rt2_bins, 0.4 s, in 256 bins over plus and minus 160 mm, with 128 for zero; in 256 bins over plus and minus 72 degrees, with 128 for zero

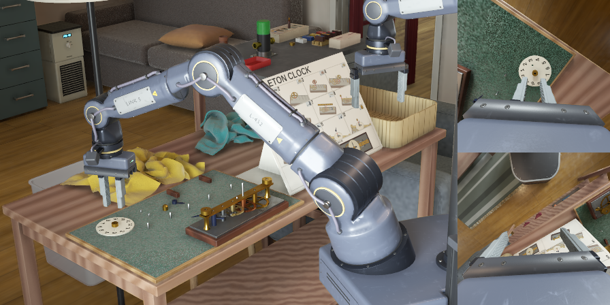R 444 -42 1048, 0 0 -100, 0 100 0, 110. L 464 613 877, 0 0 -100, 58 82 0, 26. Base. Camera -1151 777 1632, 89 -25 -37, -28 -96 -4

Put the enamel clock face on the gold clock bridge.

0 128 128 128 128 128 128 0 129 130 122 128 128 130 194 128 128 128
